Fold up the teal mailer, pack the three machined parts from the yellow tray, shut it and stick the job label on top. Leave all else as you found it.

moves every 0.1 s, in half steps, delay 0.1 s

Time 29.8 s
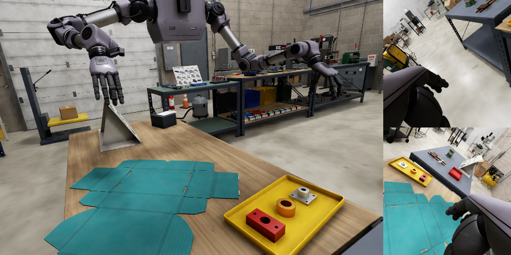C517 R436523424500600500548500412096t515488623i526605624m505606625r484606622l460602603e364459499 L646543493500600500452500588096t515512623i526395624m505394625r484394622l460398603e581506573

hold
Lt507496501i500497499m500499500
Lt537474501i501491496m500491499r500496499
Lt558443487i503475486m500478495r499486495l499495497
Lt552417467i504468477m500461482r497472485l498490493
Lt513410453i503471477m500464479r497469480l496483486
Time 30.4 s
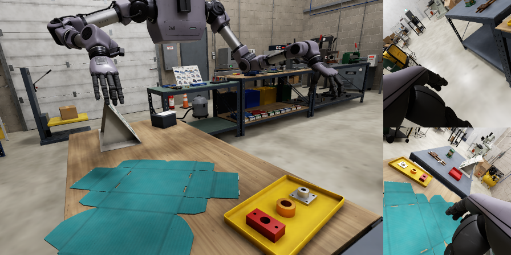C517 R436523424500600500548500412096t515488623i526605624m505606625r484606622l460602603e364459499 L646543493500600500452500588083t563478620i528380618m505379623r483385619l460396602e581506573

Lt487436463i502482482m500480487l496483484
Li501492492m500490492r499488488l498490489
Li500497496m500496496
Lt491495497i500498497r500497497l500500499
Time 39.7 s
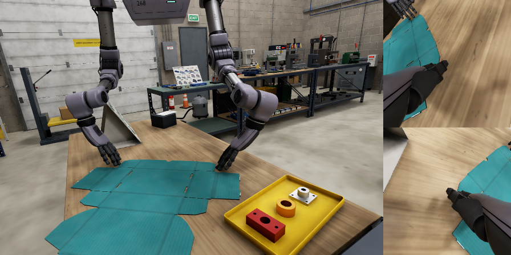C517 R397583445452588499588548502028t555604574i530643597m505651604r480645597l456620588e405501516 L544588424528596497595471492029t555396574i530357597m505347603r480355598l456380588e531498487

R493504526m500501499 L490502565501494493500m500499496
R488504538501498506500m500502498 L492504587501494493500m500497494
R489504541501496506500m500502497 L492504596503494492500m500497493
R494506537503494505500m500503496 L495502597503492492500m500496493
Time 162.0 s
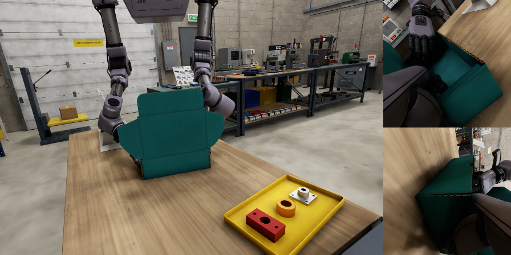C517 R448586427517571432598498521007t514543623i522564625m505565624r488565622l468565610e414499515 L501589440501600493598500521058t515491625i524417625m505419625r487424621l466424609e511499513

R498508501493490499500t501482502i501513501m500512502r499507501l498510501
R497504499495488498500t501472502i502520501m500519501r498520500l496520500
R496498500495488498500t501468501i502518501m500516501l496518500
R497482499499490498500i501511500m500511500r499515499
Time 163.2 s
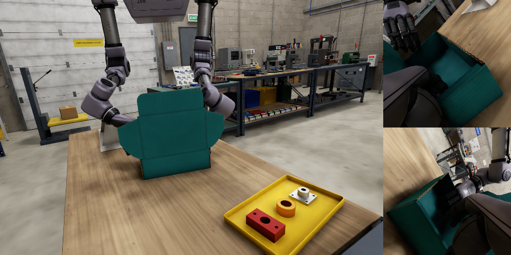C517 R448569429525590465594487532065t515507625i524587626m505587626r486587621l464587610e414500510 L501589440501600493598500521057t515491625i524417625m505419625r487424621l466424609e511499513

R491476509529498504500
R489478510527498504500
R488482513527500504500
R491490509518500504500
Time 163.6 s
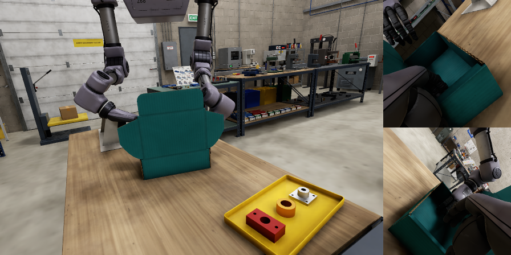C517 R446565431522596482594484530065t515507625i524587626m505587626r486587621l463588609e414500506 L501589440501600493598500521057t515491625i524417625m505419625r487424621l466424609e511499513

R496496504507500501500
hold
hold
L514496506502496495500
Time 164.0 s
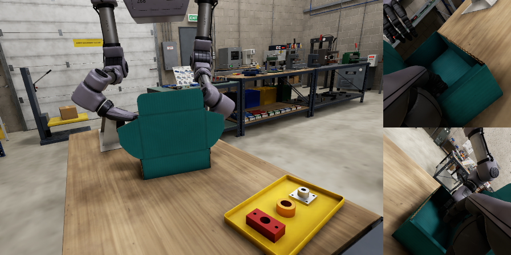C517 R445563432522597488594483529065t515507625i524587626m505587626r486587621l463588609e413500505 L501589440501600493598500521057t515491625i524417625m505419625r487424621l466424609e511499513

L528480506500492496500t500492499i499506500m500501500
L526476503496494496500t500491500i500505500m500502500r500501500
L517482503489498496500t500490500i500506500m500503500r500502500l500502500
L507492505483502497500t500499500i500501500r500503500l501504500
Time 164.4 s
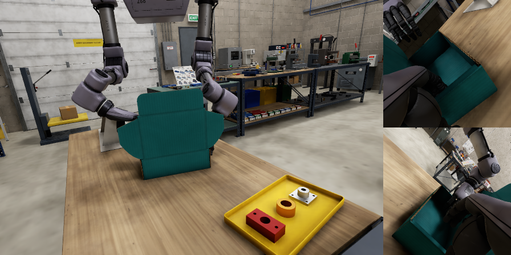C517 R445564432522597488594483529065t515507625i524587626m505587626r486587621l463588609e413500505 L506585441504600491597499525047t515483624i523423625m505420625r487424621l466424609e512499516

L506496508477502498500t500499500i500503500m500505500r500504500l501505500
L506498508470502499500t500497500i500505500m500505500r500504500
L504498507470500497500i500505500m500505500
L503500505469500496500t500496500m500505500
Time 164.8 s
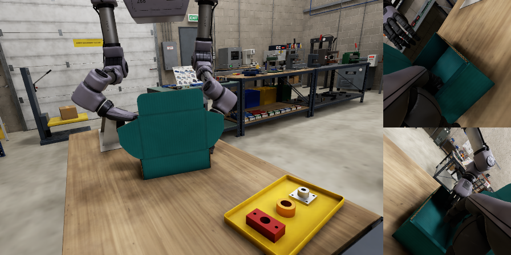C517 R445564433522597488594483529065t515507625i524587626m505587626r486587621l463588609e413500505 L507584442505596473597502524039t515480624i523427625m505425625r487429621l467429609e512499525

L503500505469500496500t501490498i500505499
L504502507470500495500t502478494i499511497m500506498
L502504504470500493500t500501500i500499500m500500501
L499504503470502493500t499507501i500496501m500500501
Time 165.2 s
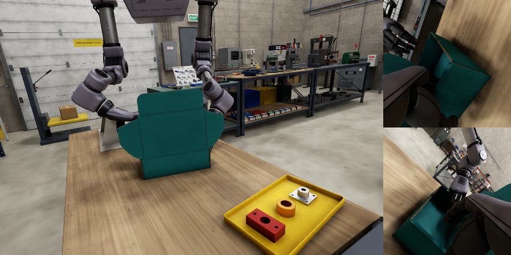C517 R445564433522597488594483529065t515507625i524587626m505587626r486587621l463588609e413500505 L508583442509587452597503524017t516466622i522436624m505431624r487429621l467429609e512497533

L500504504470502493500t499512503m500498501
L501506502470500493500
L501508502472500494500
L501504502482500496500
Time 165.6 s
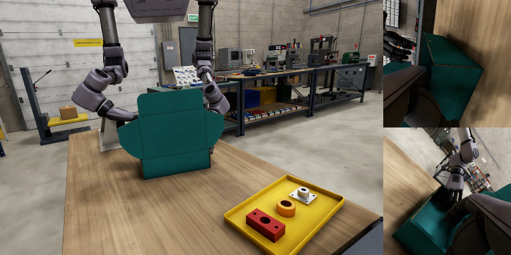C517 R445564433522597488594483529065t515507625i524587626m505587626r486587621l463588609e413500505 L508584442514573434597502523032t515476624i523430625m505430625r487429621l467429609e513496539

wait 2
L500502500
hold
Lt500497500i500503500m500503500r500503500l501503500
Lt500495500i500504500m500505500r500504500l501505500
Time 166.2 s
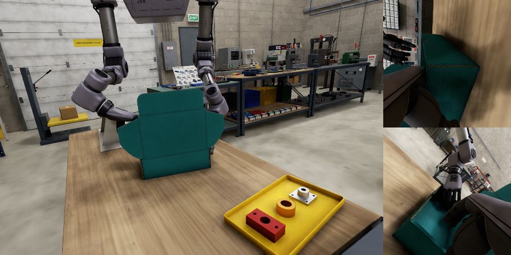C517 R445564432522597488594483529065t515507625i524587626m505587626r486587621l463588609e413500505 L508584442515570430597502523032t515477624i523430625m505429625r487430621l467429609e515496540

Li500504500m500505500r500504500
Lt500496500i500504500m500505500r500504500l501504500
Lt500496500i500504500m500505500r500504500l501504500
Li500504500m500505500r500504500l501504500
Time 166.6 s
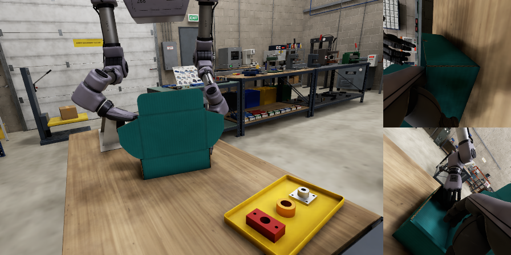C517 R445564432522597488594483529065t515507625i524587626m505587626r486587621l463588609e413500505 L508584442515570430597502523020t515471624i522435625m505436625r488435621l468435609e515496540

Lt500496500i500505500m500502500r500504500l501504500
Lt500496500i500505500m500499500r500504500l501504500
Lt500496500i500505500r500504500l501504500
Lt500496500i500501500r500504500l501504500
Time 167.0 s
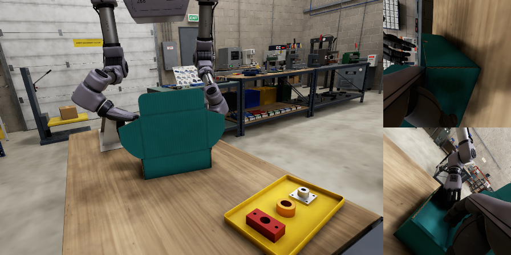C517 R445564432522597488594483529065t515507625i524587626m505587626r486587621l463588609e413500505 L508584442515570430597502522013t515467624i522440625m505437625r488439621l469439609e515496540

Lt500496500i500499500r500504500l501504500
Lt500496500r500504500l501505500
Lt500494498i500505499m500503499r500501500l500501500
Lt502481492i499512496m500506497r500503499l500502500
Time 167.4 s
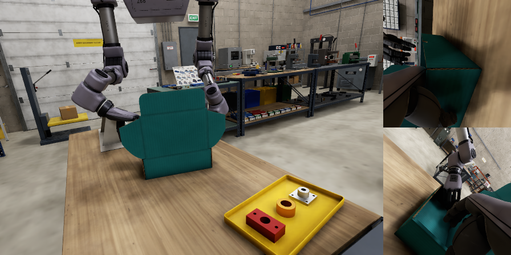C517 R445564432522597488594483529065t515507625i524587626m505587626r486587621l463588609e413500505 L508584442515570430597502522011t515464625i522440625m505437625r488443622l470444610e515496540

Lt504470485i499518493m500509496r500505498
Lt504469484i499517493m500508497l500503499
Li499518492l500504499
hold
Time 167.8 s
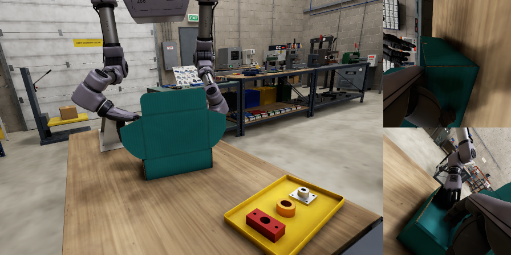C517 R445564432522597488594483529065t515507625i524587626m505587626r486587621l463588609e413500505 L508584442515570430597502522004t515461623i521442625m505442623r488443622l470444609e515496539

Ll500503499
Ll500503499
Lr500505498l500503499
L500500500498500501500
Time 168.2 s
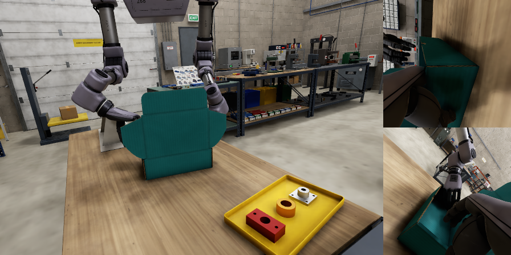C517 R445564432522597488594483529065t515507625i524587626m505587626r486587621l463588609e413500505 L508584442515570430597502522004t515461623i521442625m505442623r488443621l470444609e515496539

hold
hold
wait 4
L498498496
hold
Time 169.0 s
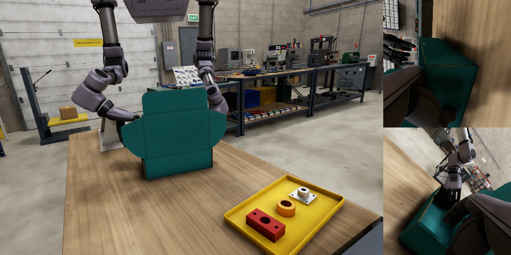C517 R445564433522597488594483529065t515507625i524587626m505587626r486587621l463588609e413500505 L508584442515570430597502522004t515461623i521442625m505442623r488443621l470444609e515496539

hold
hold
L500502500t503474488i499517493m500504498l500502499
Lt502480492i499513495m500503499r500503499l500502500
L500504500t501484494i499511496m500502499l500501500
